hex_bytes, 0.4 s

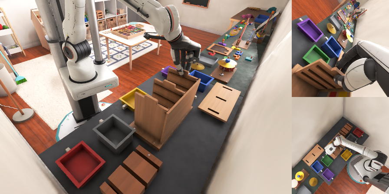R 209 393 658, 24 96 -15, 64 -4 77, 6, tips 21 52 176, 33 79 178, 9 80 178, -14 61 79, -31 60 72. Base. Camera 632, 4 66 75, 100 -6 0

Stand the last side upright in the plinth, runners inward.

7E57F7833801843801FFF7F57C681E80781480B7FF80F809800800800800800800800800800
